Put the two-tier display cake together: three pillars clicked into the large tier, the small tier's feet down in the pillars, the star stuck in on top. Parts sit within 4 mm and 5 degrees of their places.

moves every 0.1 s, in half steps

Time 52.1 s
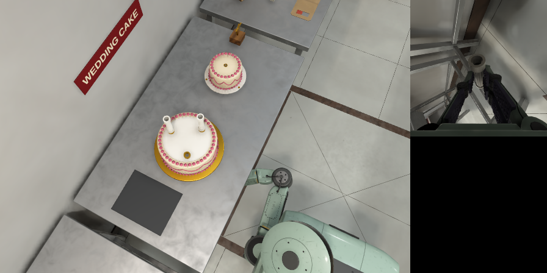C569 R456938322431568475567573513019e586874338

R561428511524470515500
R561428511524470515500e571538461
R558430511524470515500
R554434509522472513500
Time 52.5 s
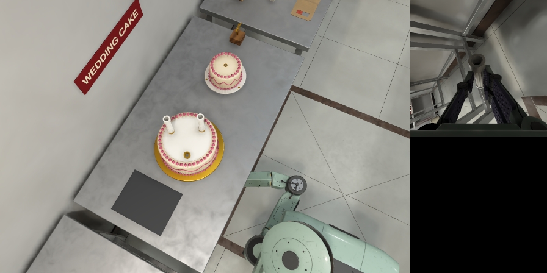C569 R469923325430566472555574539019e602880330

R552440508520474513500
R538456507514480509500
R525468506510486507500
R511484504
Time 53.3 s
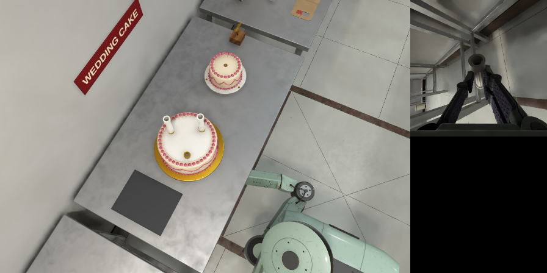C569 R478913326430564470542572555019e609884324

B497494489
B494487476
B490479464
B487473453
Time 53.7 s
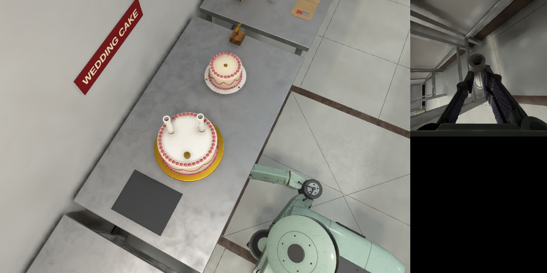C569 R491913339428564475546572552019e618884327

B484467443
B482464435
B481460430
B480459427
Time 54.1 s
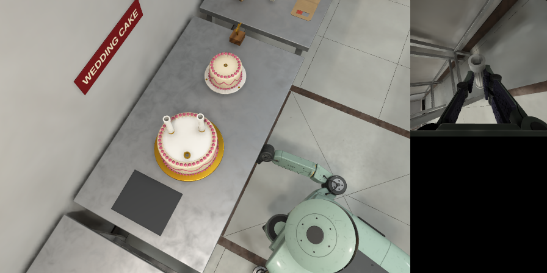C569 R527913368424564489555572543019e648884332

B480459427
B480460428
B482464435
B484467441
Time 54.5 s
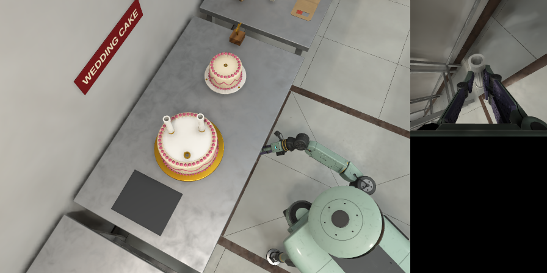C569 R565913388423564502561572532019e682884331

B486472449
B489477459
B493484473
B496491484
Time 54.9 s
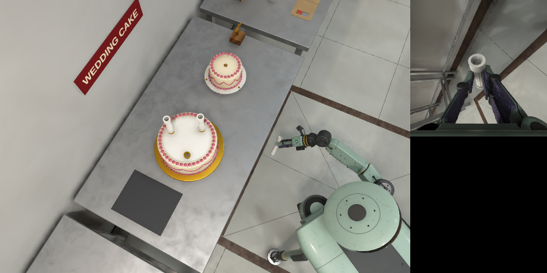C569 R595913398424564512565572524019e703884326

hold
hold
hold
hold
hold
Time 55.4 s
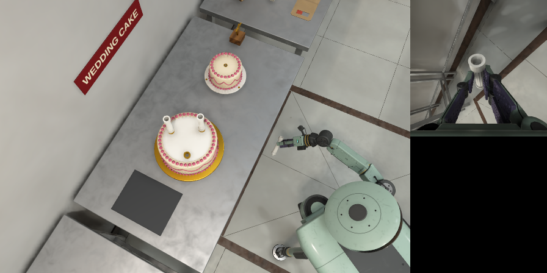C569 R595913398425564513565572524019e704884326

hold
R500494500
R500486500e500486500
R500476500e500474500
R500466500e500466500
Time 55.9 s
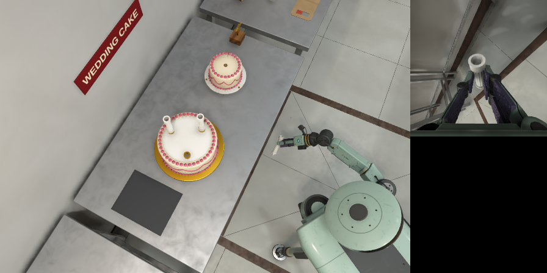C569 R595910398425564513565572524019e704881326

R500456500e500460500
R500456500e500460503
R500454500e500456503
R500454500e500456500
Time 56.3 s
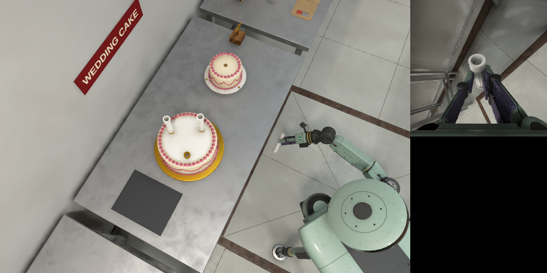C569 R595902398425564513565572524019e704873326

R500454500e500454500
R500454500e500454500
R500454500e500454500
R500454500e500454500
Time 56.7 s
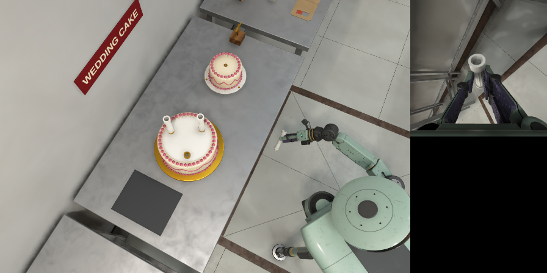C569 R595891398425564513565572524019e704863326

R500456500e500456500
R500456500e500458500
R500458500e500458500
R500460500e500458500
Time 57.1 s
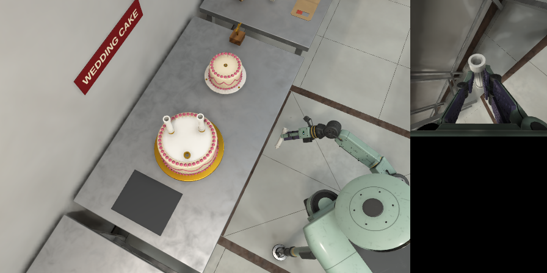C569 R595883398425564513565572524019e704854326

R500458500e500456500
R500454500e500454500
R500452500e500452500
R500452500e500454500
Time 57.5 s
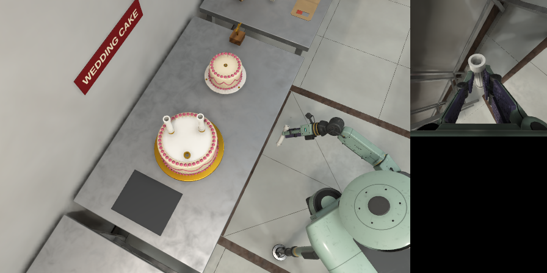C569 R595873398425564513565572524019e704845326

R500458500e500458500
R500462500e500462500
R500464500e500464500
R500464500e500464500
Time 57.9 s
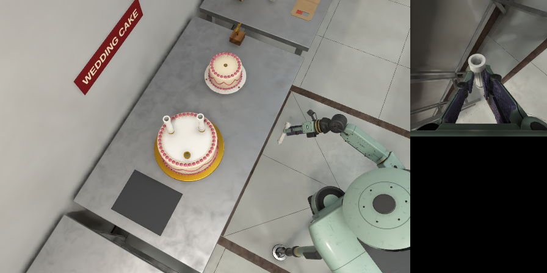C569 R595865398425564513565572524019e704836326

R500460500e500460500
R500460500e500460500
R500464500e500462500
R500472500e500464500
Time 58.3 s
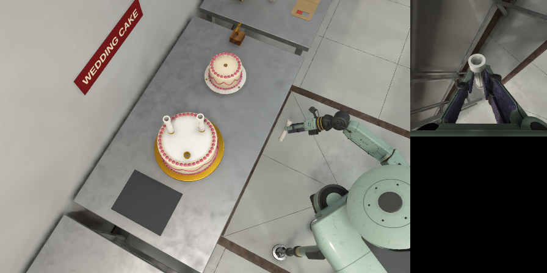C569 R595856398425564513565572524019e704828326

R500484500
R500492500
hold
hold
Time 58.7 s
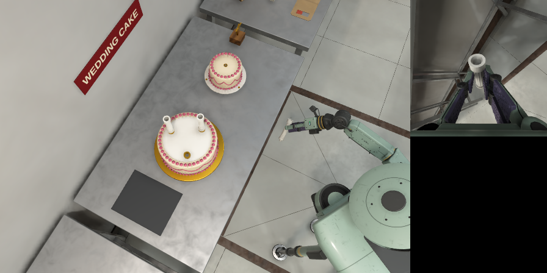C569 R595854398425564513565572524019e704826326

hold
hold
R500498500
R500492500e500492500
R500484500e500484500
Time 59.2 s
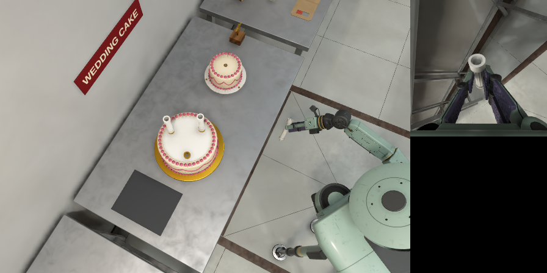C569 R595854398425564513565572524019e704825326

R500474500e500474500
R500464500e500466500
R500454500e500458503
R500446500e500450503
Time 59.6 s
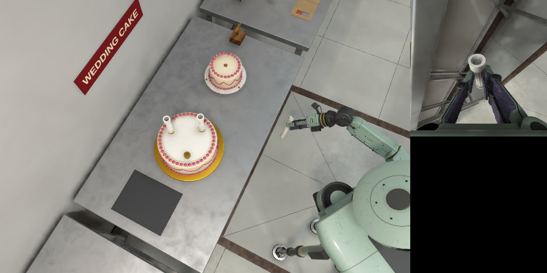C569 R595845398425564513565572524019e704818326

R500450500e500450500
R500452500e500452500
R500456500e500456500
R500452500e500454500
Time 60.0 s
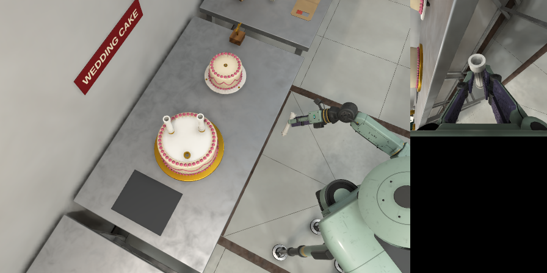C569 R595835398425564513565572524019e704808326

R500452500e500452500
R500452500e500452500
R500452500e500454500
R500456500e500456500
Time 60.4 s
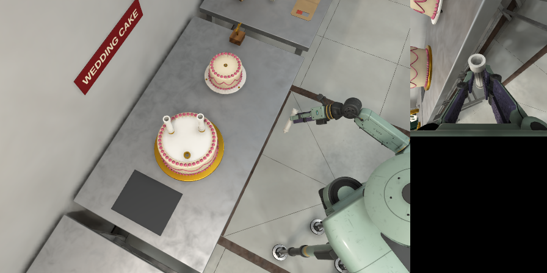C569 R595825398425564513565572524019e704799326

R500456500e500456500
R500456500e500454500
R500454500e500454500
R500454500e500454500
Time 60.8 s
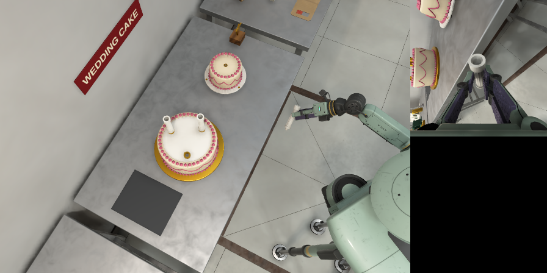C569 R595816398425564513565572524019e704789326

R500456500e500456500
R500458500e500458500
R500460500e500460500
R500460500e500462500
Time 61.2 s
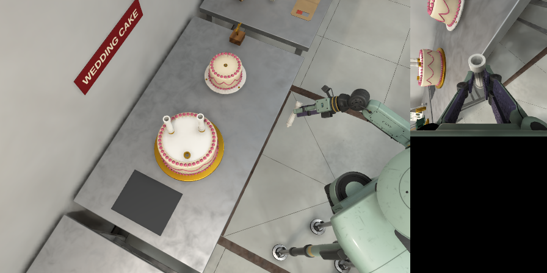C569 R595808398425564513565572524019e704780326

R500460500e500462500
R500462500e500462500
R500462500e500462500
R500464500e500464500
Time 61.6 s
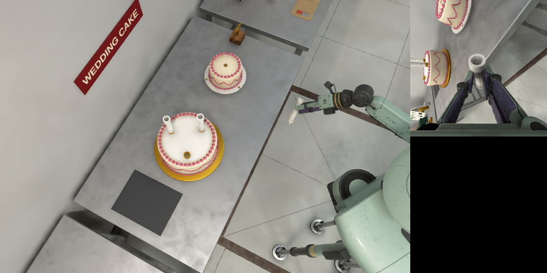C569 R595800398425564513565572524019e704772326

R500468500e500466500
R500478500e502472499
R500488500e502484499
hold
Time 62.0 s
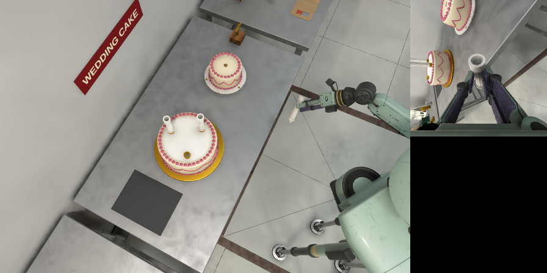C569 R595796398424564513565572524019e704767326

hold
hold
hold
R499498498
R489490496503498500500
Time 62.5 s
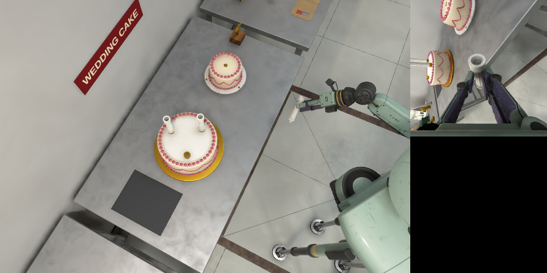C569 R595796398425564513565572524019e704767326

R476478488506494501500
R457460480510490500500
R439446473513486500500
R422436464517482499500
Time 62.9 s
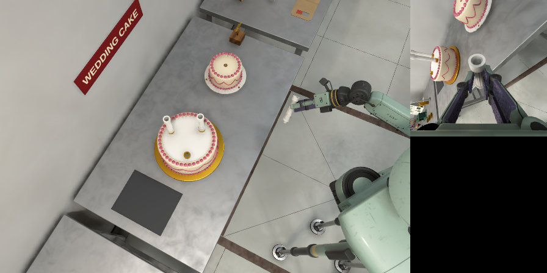C569 R585787394424564512563569534019e703763330

R415434461518480501500
R409434459521478501500
R406436459520478503500
R403442455521478501500
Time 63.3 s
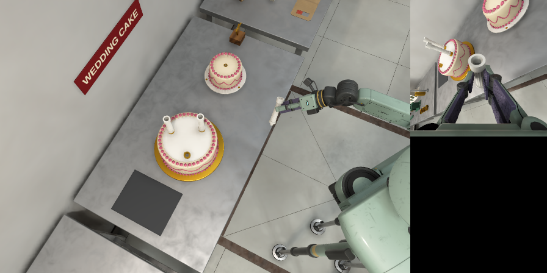C569 R566774385422562509557563553019e697753342

R403446455521478501500
R400452455521478501500
R398458455521476501500
R395464452524476502500
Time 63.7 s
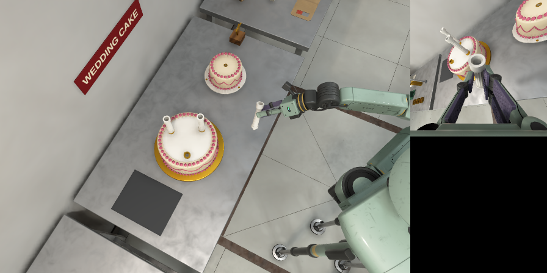C569 R545764375421561505546553571019e684741355

R396470453524476502500
R396478453524476502500e410460561
R395484454523476500500e401496578
R391490452524476502500e388510580
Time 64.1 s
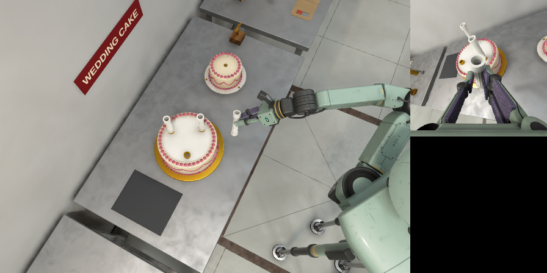C569 R527761367420561502534542584019e666733368

R391494452524476502500e380516574
R392502451524476502500e380506556
R394508453523476500500e375514550
R395514454523476500500e375508537
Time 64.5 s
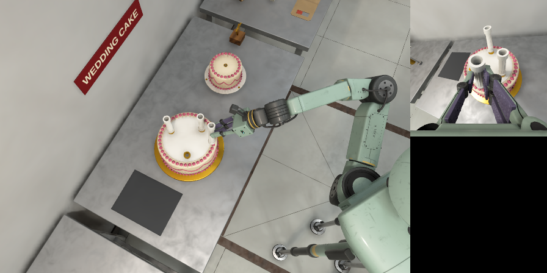C569 R504760356420560498518527595019e640735381

R396518456523476500500e380504524
R403520458524478502500e383520518
R414522463521480501500e397526513
R434520472516486501500
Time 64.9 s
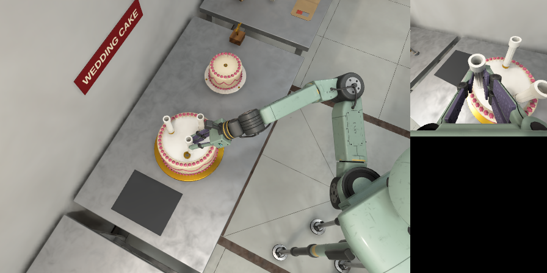C569 R482765346421561494501510599019e616738385

R458514484510492500500
R480506493506496501500
hold
R500502503
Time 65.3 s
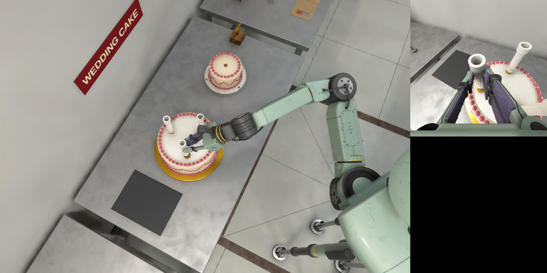C569 R478766344421560494498507600019e609738385

hold
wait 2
R503508500
R503518500
R504526502
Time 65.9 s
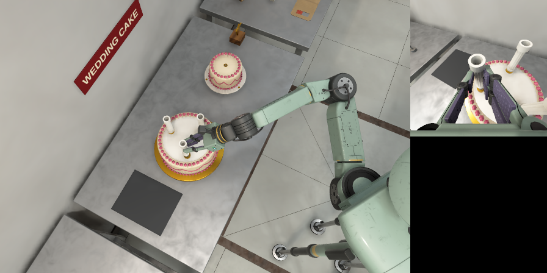C569 R479767345421561494498507600019e609739385

R503530500
R503530500
R502528499
R500526500
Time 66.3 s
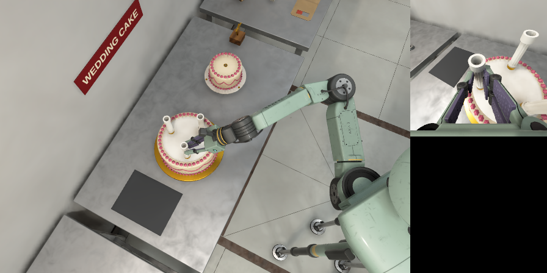C569 R479773345420560494498507600019e610741386

R500530500
R500536500
R500540500
hold
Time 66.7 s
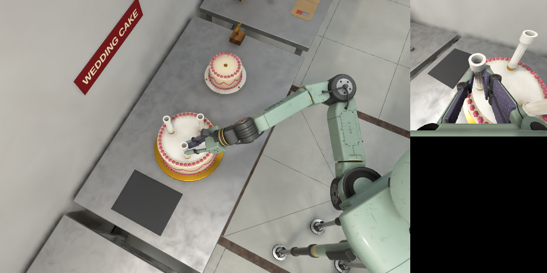C569 R479774345418557495498506600019e611743387

hold
R499520498
R499504498
R499498498
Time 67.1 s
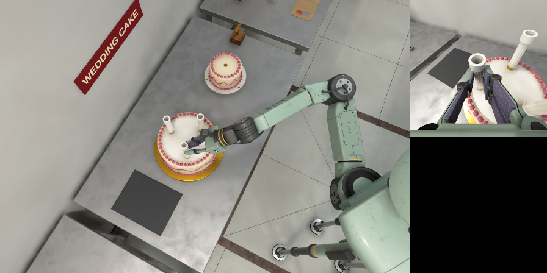C569 R479774345419558494498506600019e611742386

R499494498
hold
hold
R500498500500500500523
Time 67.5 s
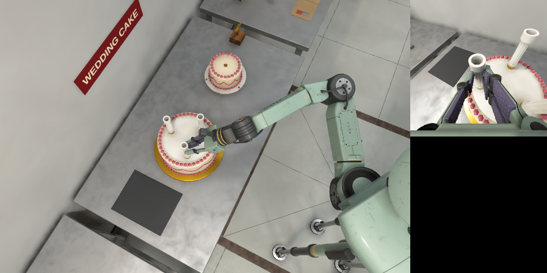C569 R479773345421561494498507600018e610741386

R500500500
hold
hold
R500502500
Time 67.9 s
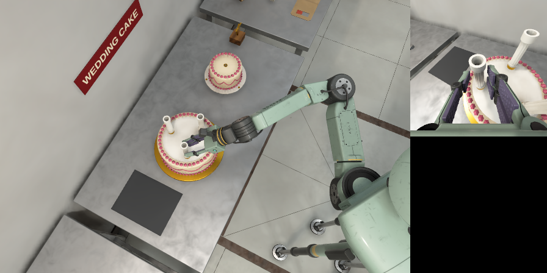C569 R479773345421561494498507600040e610741386

hold
hold
hold
R508494501
R518484501
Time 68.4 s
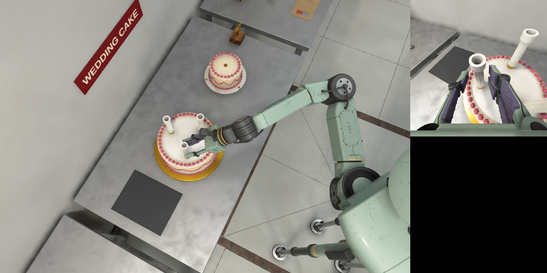C569 R480773345421561494498507600042e610741386

R535470503
R546460508500498500540
R555456523506496498540
R555458539513494498540
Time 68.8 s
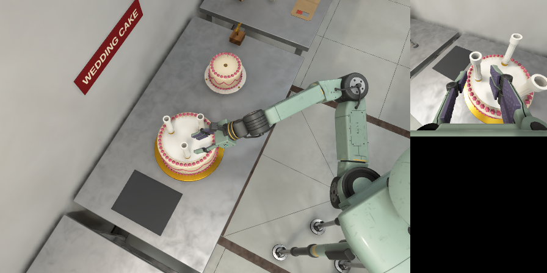C569 R490765348421561495496504600051e619739386

R554462562523490497540
R552472578530486497540
R549480591535484496540
R549486598538484497540
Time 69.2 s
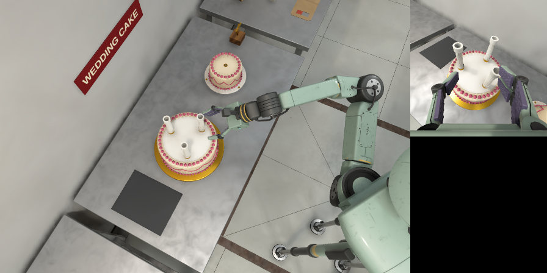C569 R500759364422563500486483598086e632740385

R548494596538484497539
R549500598538484497500
R549508598539484495500
R547514595538484497500
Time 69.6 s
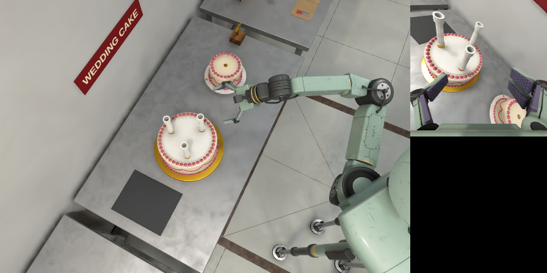C569 R510759384423564508475458587120e643745384

R548524596538484497500
R549532601540484497500
R548540596538484497500
R547546595538484497500
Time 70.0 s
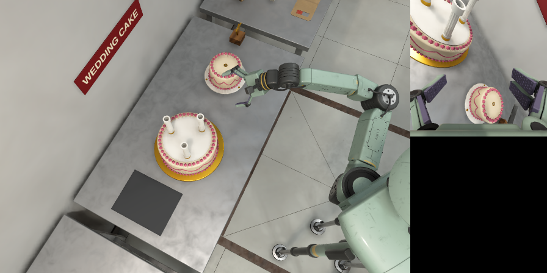C569 R520766404423562516464438570120e652754382

R547554592538484497500
R546562590538484497500
R545570589535486496500
R543574586533486497500
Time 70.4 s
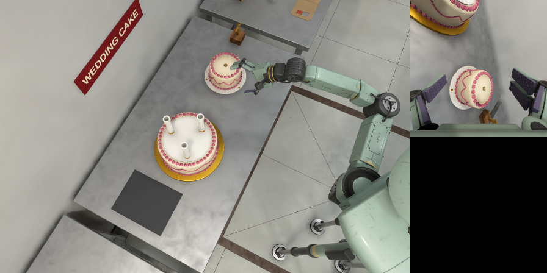C569 R530779423422558523456423547120e659766380

R541578580532488496500
R540580575530488497500
R535578569528488497500
R532574561523490497500
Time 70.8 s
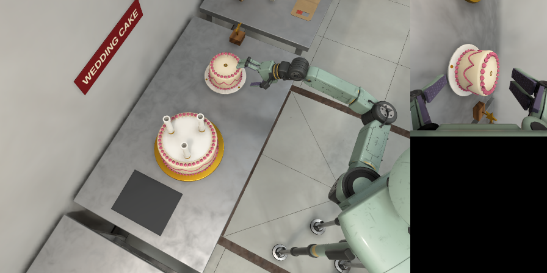C569 R536794436421555527452417528120e662779377

R522558546519494498500
R516540531514496499500
R508518514
hold
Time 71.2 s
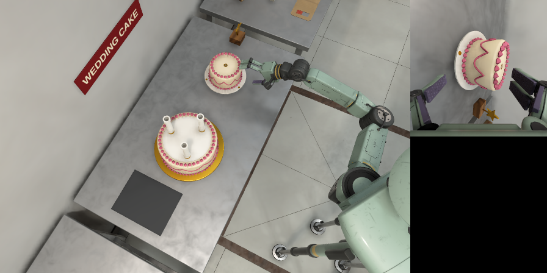C569 R540803444420553529451415518120e663786376

hold
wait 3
R497498500
hold
hold
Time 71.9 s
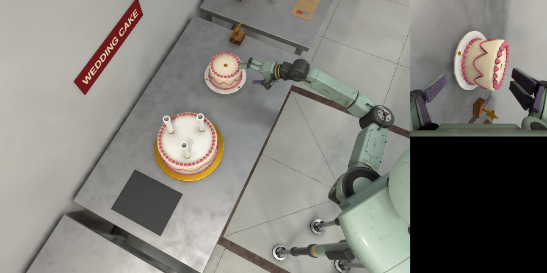C569 R540802443420553529450415518120e663786376

hold
R489518506
R479536509
R474538509
R479522509
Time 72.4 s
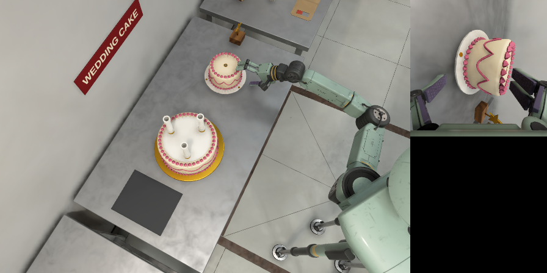C569 R536808445420553529450415518120e660788377

R480508507
R480502507
R479500509
R479500509
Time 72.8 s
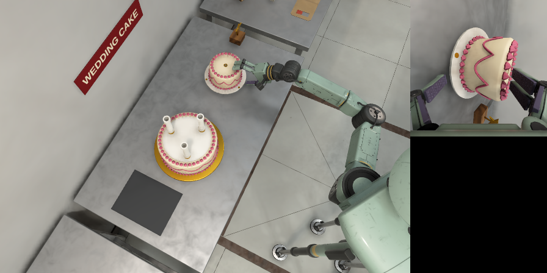C569 R532809447420553529450415518120e656788379

R480500507
R485500507501500502500
R493494500504500512500
R503488498508500524500
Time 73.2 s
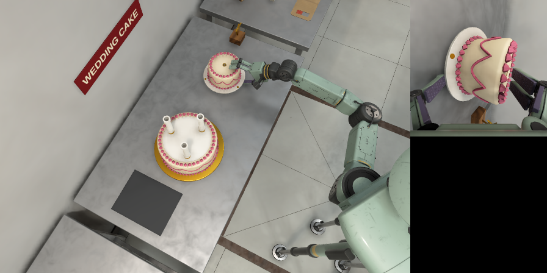C569 R529808447419551529452414517120e654789380

R510482497510500530500
R512480499509500531500
R510482497509500531500
R512486499507500530500
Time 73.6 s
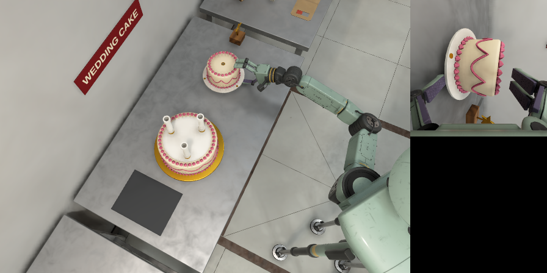C569 R531805447410530532472405512120e657802373

R512488499507500530500
R502488503506502528500
R456494518503502518500
R411502532
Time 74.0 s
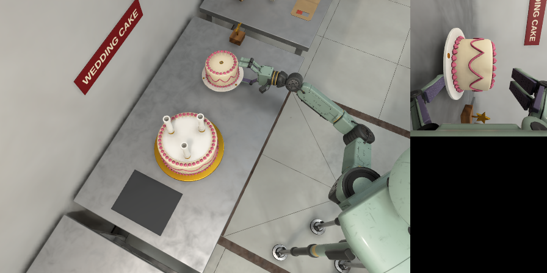C569 R532803447407513534489401508120e654813369

R421504525
hold
hold
hold
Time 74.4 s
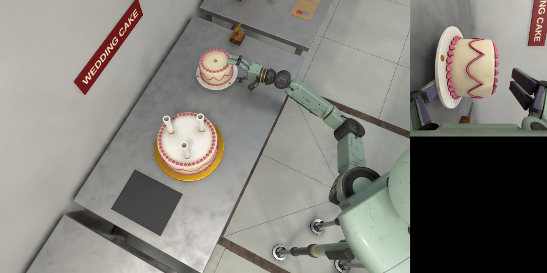C569 R520803451407512534490401508120e646811373

R500500500500500500500
R500500500500500500471
R500504500
R500510500
